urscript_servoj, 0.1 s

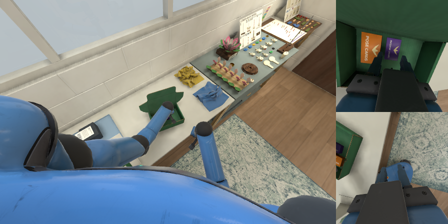R joints -24 -8 113 -7 -96 35, 404 -101 184, 21 -5 -98, -22 -98 0, 32. L joints -13 17 60 -10 -65 51, 569 142 61, 24 11 -96, 57 -82 5, 51. Torso joints 813. Base. Head 13 60. Camera 96 16 962, 49 12 -87, 23 -97 0
servoj([-0.4214, -0.1327, 1.9778, -0.1269, -1.6728, 0.6172]) # right
rq_move(168) # right
servoj([-0.2203, 0.3049, 1.0471, -0.1751, -1.1429, 0.8948]) # left
rq_move(116) # left
set_torso([0.813])
set_base([0.000, 0.000, 0.0000])
set_head([0.2348, 1.0455])

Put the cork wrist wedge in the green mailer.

servoj([-0.4208, -0.1318, 1.9765, -0.1268, -1.6724, 0.6168]) # right
servoj([-0.2388, 0.2299, 1.3155, -0.1745, -1.3436, 0.9142]) # left
rq_move(48) # left
set_base([0.000, 0.000, 0.0002])
set_head([0.2323, 1.0454])
